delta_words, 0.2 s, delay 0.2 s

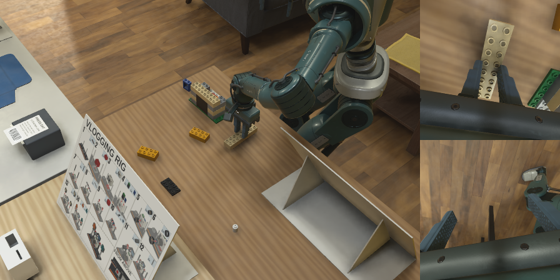R 271 1062 1733, 0 100 1, 89 0 -45, 110. L 98 1104 1059, 0 100 0, -67 0 74, 25. Base. Camera 1144, 0 73 68, 100 0 0

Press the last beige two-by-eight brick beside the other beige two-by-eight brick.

R right 0 tipaway 0 L left 16 up 80 away 30 ccw 17 close 10 B500500500
